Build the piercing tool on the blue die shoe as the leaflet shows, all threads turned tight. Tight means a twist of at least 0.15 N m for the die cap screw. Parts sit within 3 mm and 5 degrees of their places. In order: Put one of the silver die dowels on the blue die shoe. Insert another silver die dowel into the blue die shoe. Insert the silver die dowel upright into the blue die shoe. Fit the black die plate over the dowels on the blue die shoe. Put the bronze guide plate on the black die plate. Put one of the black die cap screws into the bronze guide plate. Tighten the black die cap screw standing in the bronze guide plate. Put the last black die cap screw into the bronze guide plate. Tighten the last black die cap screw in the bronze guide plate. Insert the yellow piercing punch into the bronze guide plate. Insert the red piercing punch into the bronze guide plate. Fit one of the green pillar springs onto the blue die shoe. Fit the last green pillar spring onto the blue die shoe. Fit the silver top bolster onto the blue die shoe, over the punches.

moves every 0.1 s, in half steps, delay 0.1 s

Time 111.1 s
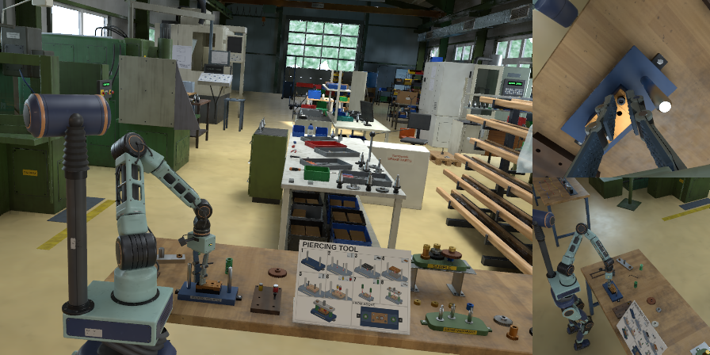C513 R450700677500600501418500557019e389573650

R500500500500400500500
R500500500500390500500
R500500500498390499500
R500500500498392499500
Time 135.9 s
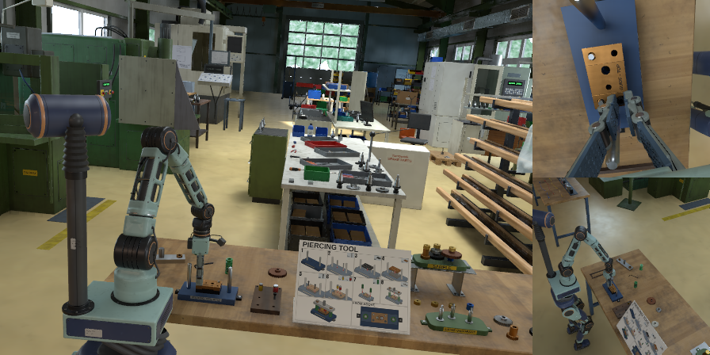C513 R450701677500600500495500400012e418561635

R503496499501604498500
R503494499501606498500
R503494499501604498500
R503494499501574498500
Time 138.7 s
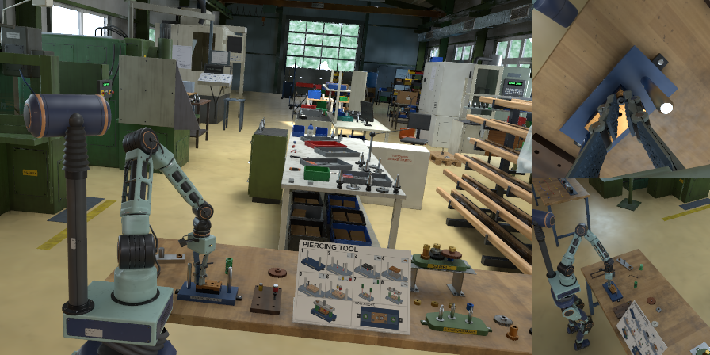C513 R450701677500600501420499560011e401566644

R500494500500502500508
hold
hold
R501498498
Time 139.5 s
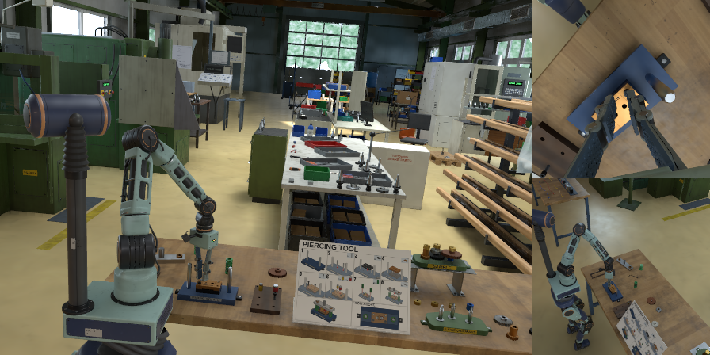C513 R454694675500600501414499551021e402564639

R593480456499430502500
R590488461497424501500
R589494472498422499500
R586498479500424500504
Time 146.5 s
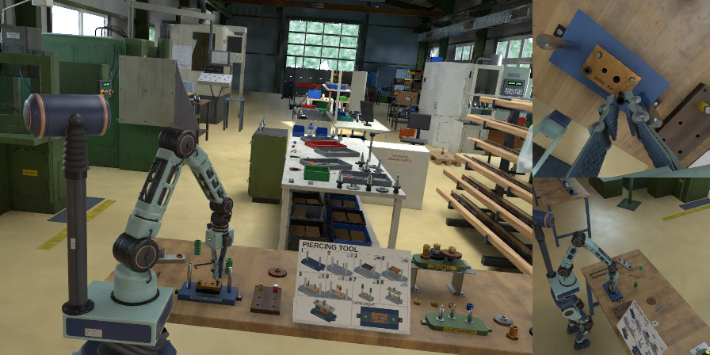C513 R468693676500600503567498575012e435559624

R500510500
R500510500
R500510500
R500510500
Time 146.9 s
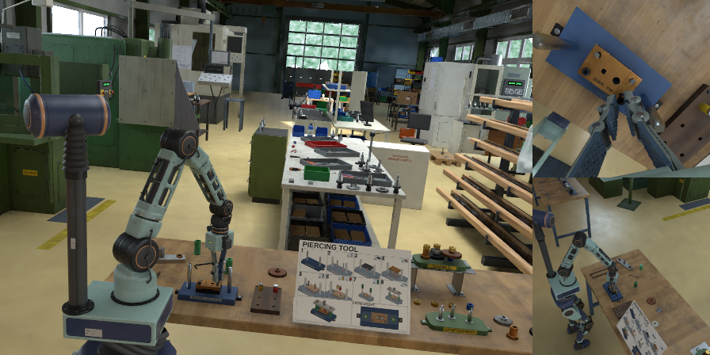C513 R468695676500600503567498575012e436560625

R500510500
R500510500
R500510500
R500510500
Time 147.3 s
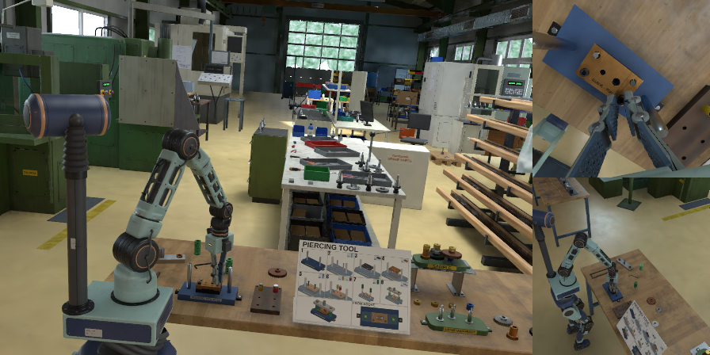C513 R468698676500600503567498575012e437561626

R500510500
hold
R500500500
hold
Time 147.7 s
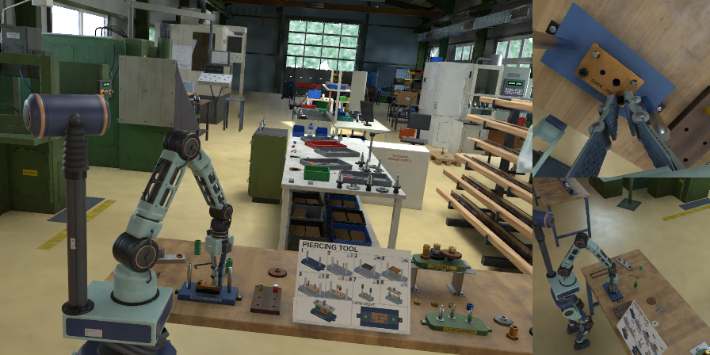C513 R468699676500600503567498575012e438562627

hold
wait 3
R499502502500516500500
R501504503502536501500
R501504503502564501500
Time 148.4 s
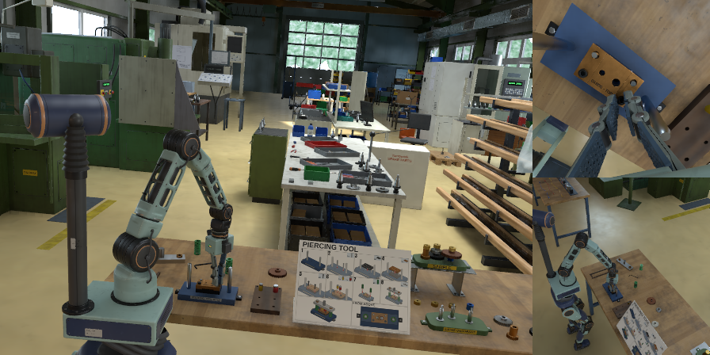C513 R468699676500600503570498571012e438562627

R501504503502590501500
R501504503501604503500
R501504503501606503500
R501504503501604503500
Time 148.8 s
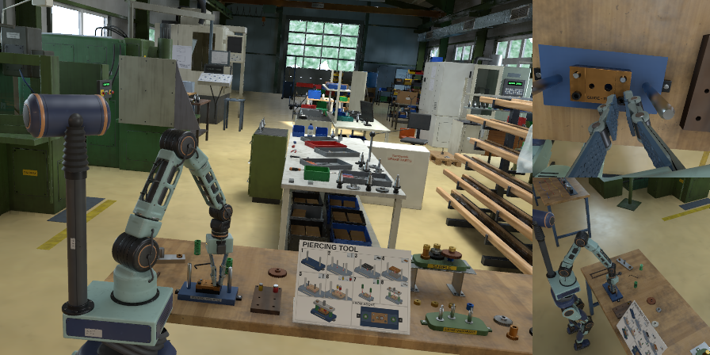C513 R468699676500600503598499518012e434562630

R501502503501604503500
R501502503501606503500
R501502503501606503500
R501502503501606503500
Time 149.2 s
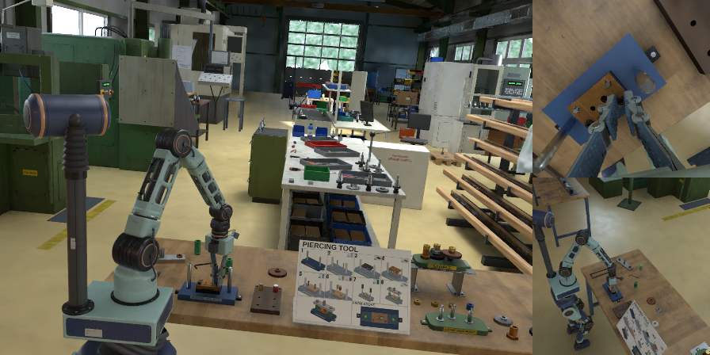C513 R468699676500600503583501444012e430562633

R501502503504606502500
R501502503504606502500
R501502503501604503500
R501502503501606503500
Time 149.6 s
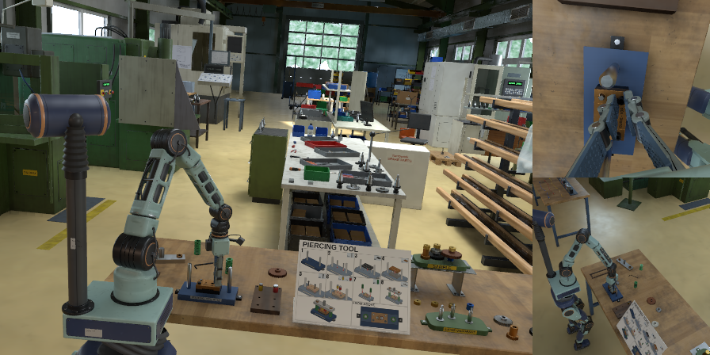C513 R468699676500600503518503402012e425563636

R501502503502604501500
R501502503502606501500
R501502503502606501500
R501500503502606501500
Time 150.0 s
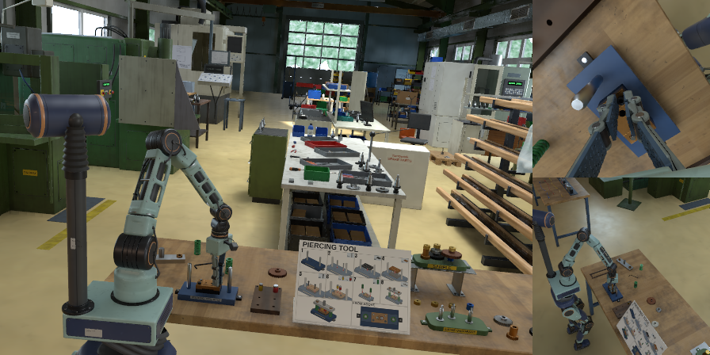C513 R468699676500600503443502418012e420564641

R501500503502606501500
R501500503502604501500
R501500503502604501500
R501500503503606504500
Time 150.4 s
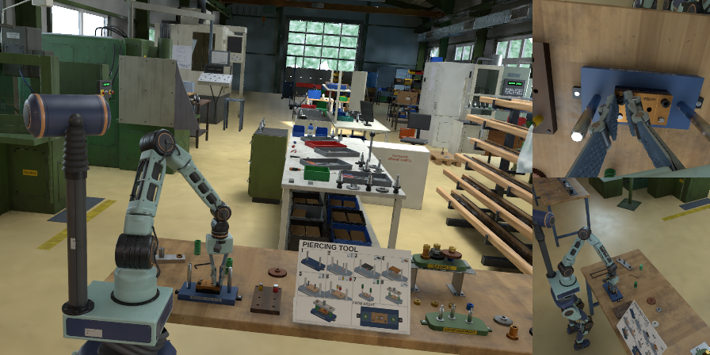C513 R468700676500600503402501482012e414567645

R501500503503606504500
R501500503502604501500
R501500503502598501500
R501498503502562501500
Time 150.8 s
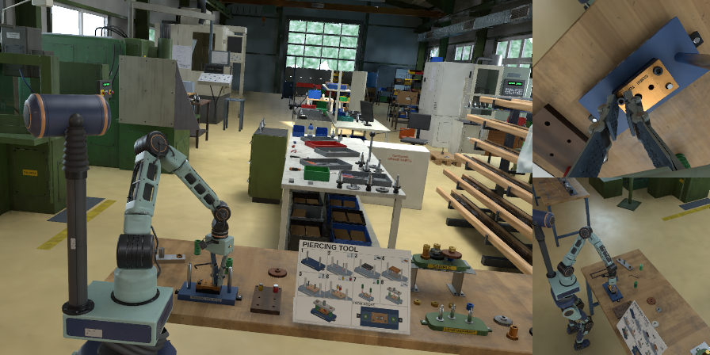C513 R468700676500600503418499558012e407570650

hold
hold
hold
R500500500
hold
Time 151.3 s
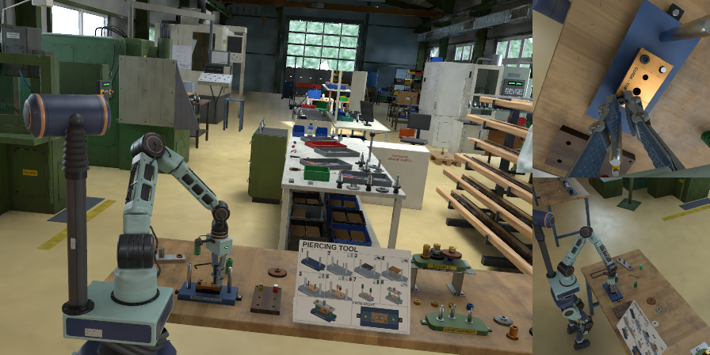C513 R468700676501600503437498578012e405572652

R500500500500500500500
hold
R500500500500500500510
R500500500500500500507
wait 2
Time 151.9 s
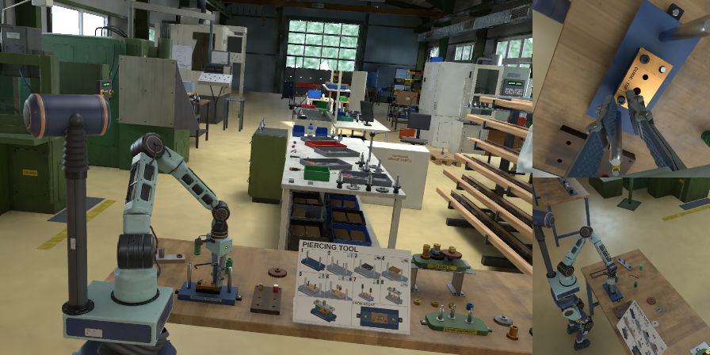C513 R468700676501600503437498578019e405572652

R500500500500494500500
R502498501500480500500
R501498503500456500500
R501500503498424499500
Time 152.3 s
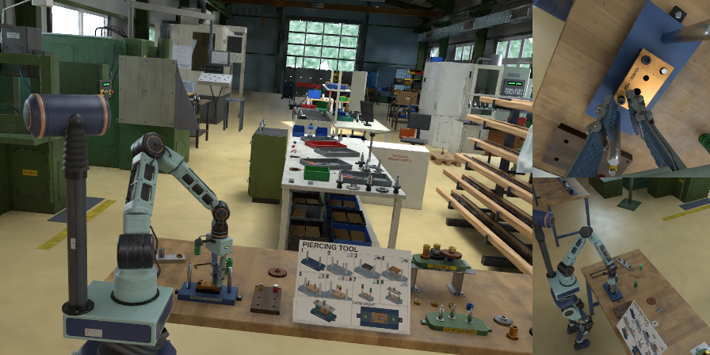C513 R468700676501600503432498573019e405572652

R500500500498400499500
R500500500499392497500
R501500498501392498500
R500500500499390497500
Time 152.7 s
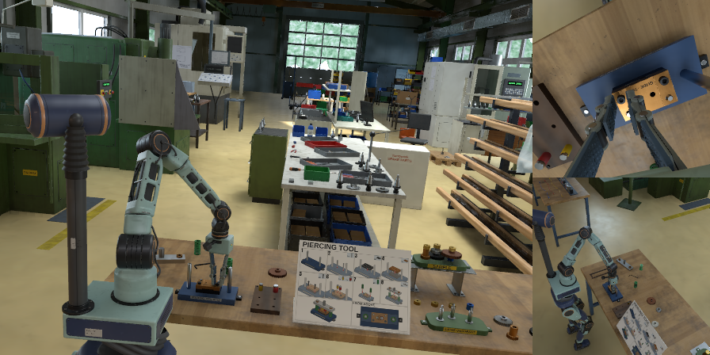C513 R468700676500600503401500513019e411568647

R500500500499388497500
R500500500498388499500
R500500500498392499500
R500500500501392498500
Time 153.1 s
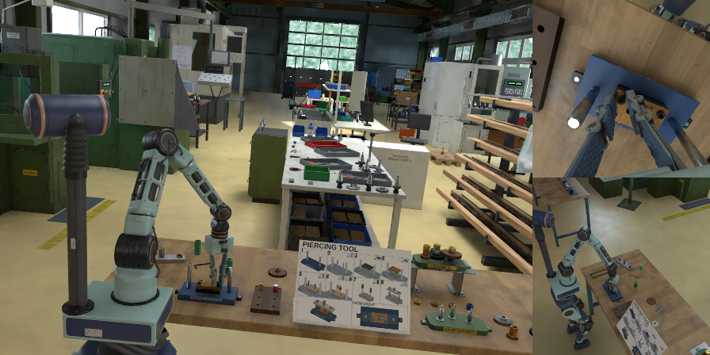C513 R468700676500600503424502435019e418565642

R500500500501388498500
R501500498498390499500
R500500500498390499500
R500500500499392497500
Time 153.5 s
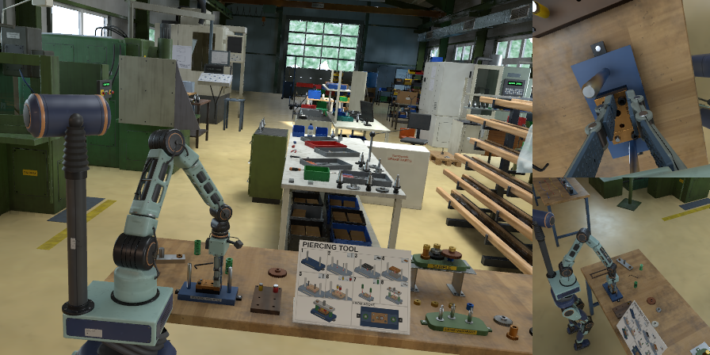C513 R468699676500600503497503400019e424563637

R500500500499392497500
R500500500498390499500
R499500502500390500500
R500500500501392498500
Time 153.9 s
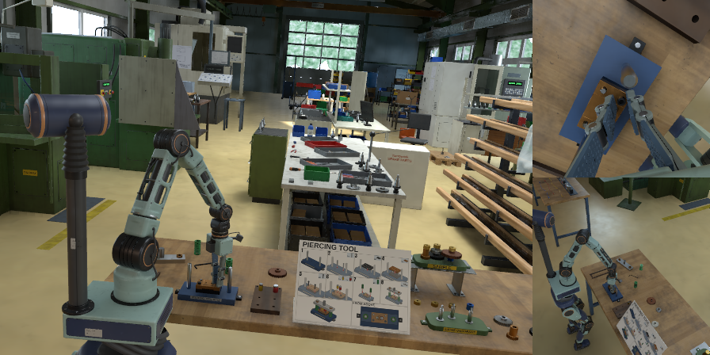C513 R468699676500600502572501430019e429562634

R500502500499392497500
R500502500499390497500
R500500500499388497500
R498500499500390500500
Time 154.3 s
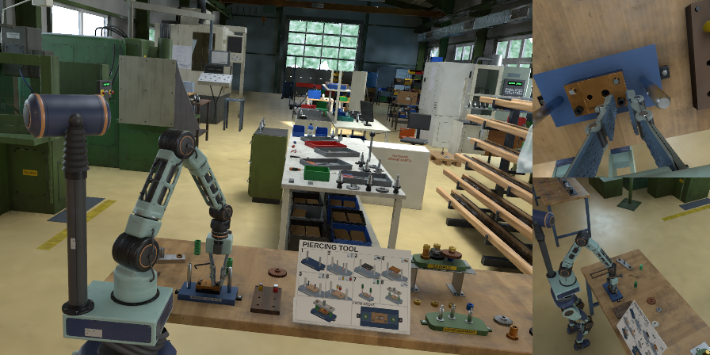C513 R468700676501600503600499505019e434562631

R498500499498390499500
R500500500499390497500
R500500500501388498500
R500502500501390498500
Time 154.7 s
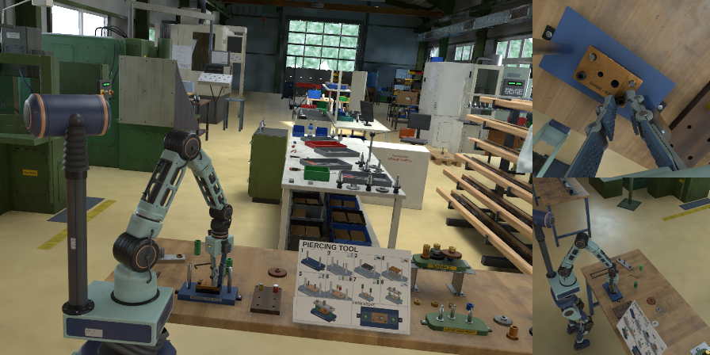C513 R468699676500600503563498578019e439562627

R500502500499390497500
R500500500499390497500
R500500500501390498500
R500500500501390498500
